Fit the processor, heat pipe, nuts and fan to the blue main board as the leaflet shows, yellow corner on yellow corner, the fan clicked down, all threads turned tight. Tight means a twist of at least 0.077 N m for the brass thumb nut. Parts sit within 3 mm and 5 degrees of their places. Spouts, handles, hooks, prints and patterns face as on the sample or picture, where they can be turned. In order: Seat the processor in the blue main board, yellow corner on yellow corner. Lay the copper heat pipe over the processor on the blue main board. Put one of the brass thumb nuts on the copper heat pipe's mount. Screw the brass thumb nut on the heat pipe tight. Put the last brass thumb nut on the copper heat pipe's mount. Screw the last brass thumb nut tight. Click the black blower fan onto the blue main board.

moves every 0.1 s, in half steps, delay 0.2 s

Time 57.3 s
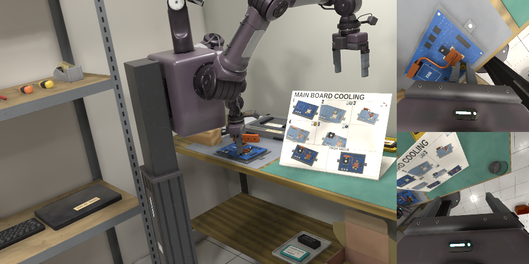C518 R610582595500600500541500409110e545513556 L518669683500600500444500417013e505560743

L498498502500618500500e493510508
L498498502502618500500
L498498502502618500500
L498498502500618500508e496504504
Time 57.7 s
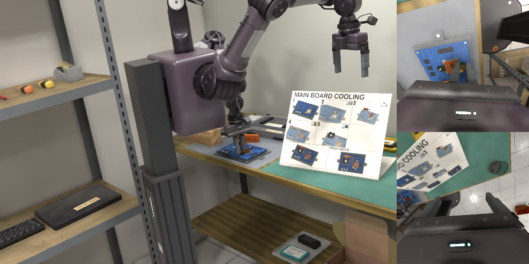C518 R610582595500600500541500409110e545513556 L518669683500600500400500492013e505560743

L498498502500618500500
L498498502500610500500
L498498502500568500500
L498498500500524500500
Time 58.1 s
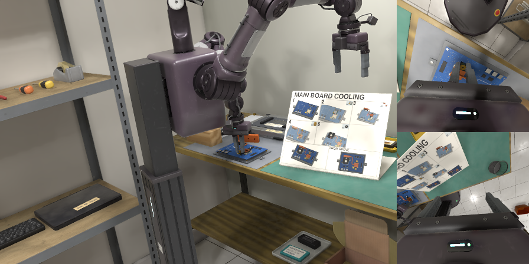C518 R610582596500600500541500409110e545513556 L518669683500600500429500571019e505559743

hold
hold
hold
hold
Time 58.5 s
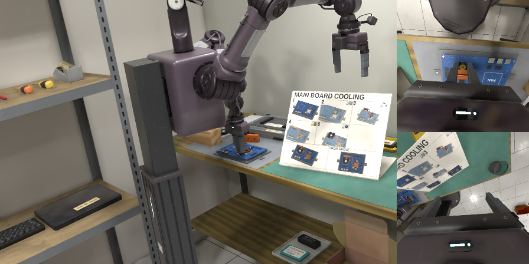C518 R610582595500600500541500409110e545513556 L518669683500600500437500578021e505558743

L498500502500450500500
L498500502500400500500
L498500500500384500500
L498498500500384498500
L498498500500382498500e491518509
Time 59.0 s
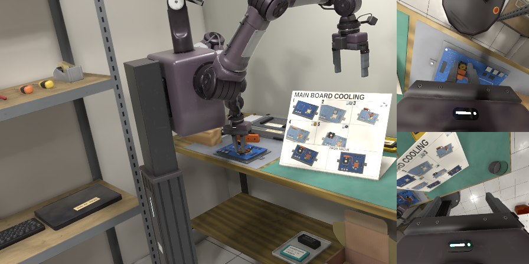C518 R610582595500600500541500409110e545513556 L518669683500600500405500530021e504562745

L498500500500382500500
L498500500500382500500
L496500500500382500500e494516506
L498498500500382500500
